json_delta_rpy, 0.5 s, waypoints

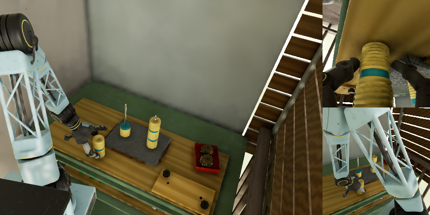R 461 -27 55, 8 -52 -85, 99 16 0, 60, tips 0 -43 176, 30 124 157, 0 40 178, -30 125 157. Camera -344 -345 1062, 77 3 -64, 13 -98 12

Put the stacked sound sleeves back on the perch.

{"arm": {"position": {"x": -0.1, "y": -0.2, "z": 0.6}, "rotation": {"roll": 0.0, "pitch": 0.1, "yaw": 0.1}, "grip": 0.24, "thumb": {"thumb_x": 0.0, "thumb_y": 17.2, "thumb_z": -3.3}, "index": {"index_x": 0.0, "index_y": -6.7, "index_z": 5.7}, "middle": {"middle_x": 0.0, "middle_y": -26.4, "middle_z": -7.0}, "ring": {"ring_x": 0.0, "ring_y": -7.1, "ring_z": 6.2}}}
